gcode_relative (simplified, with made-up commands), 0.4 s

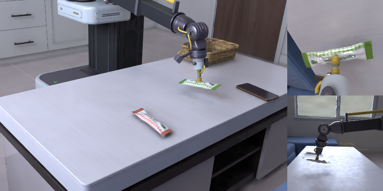R 86 899 61, 1 22 -98, 3 -98 -22, 0. Camera 1067 1657 528, -62 -68 -40, -75 66 5

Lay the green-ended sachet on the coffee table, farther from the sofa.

G91 G1 X21.6 Y-33.5 Z32.8 A13.7 B-1.4 C-0.5 S0.0
